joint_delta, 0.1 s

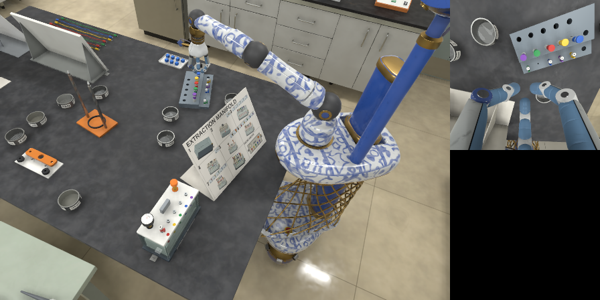R joints 26 60 -51 46 43 87 92, 503 -431 1040, 0 -1 -100, -88 -47 0, 19, tips 0 -18 147, 15 9 147, -15 9 146. Torso joints 574. Base. Camera 637 771 1924, -15 -61 -78, -98 19 4

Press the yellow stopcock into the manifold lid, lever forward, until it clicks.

R499500500500499499501499t500500500i500500500m500500500 B491488481
